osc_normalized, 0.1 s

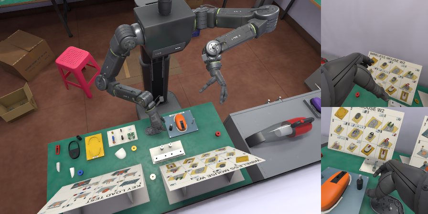R 437 -149 78, 14 47 -87, 96 -27 1, 24, tips 13 14 104, 13 64 105, 6 36 62, -8 34 54, -18 32 49. L 502 36 370, 42 -62 -66, -85 -53 -5, 81, tips 13 10 103, 18 -89 104, 3 -89 105, -11 -90 102, -24 -88 86. Base. Camera 823 -335 1028, -46 19 -87, 37 93 0

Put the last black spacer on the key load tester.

[-0.043, -0.142, 0.000, -0.010, 0.007, -0.069, 0.41, 0.000, 0.000, 0.000, 0.000, 0.000, 0.000, 0.000, 0.000, 0.000, 0.000, 0.000, 0.000, 0.000, 0.000, 0.000, 0.000, -0.003, 0.000, 0.000, 0.000, 0.000, -1.00, 0.000, 0.000, 0.000, 0.000, 0.000, 0.000, 0.000, 0.000, 0.000, 0.000, 0.000, 0.000, 0.000, 0.000, 0.000, 0.000, 0.000, 0.000]
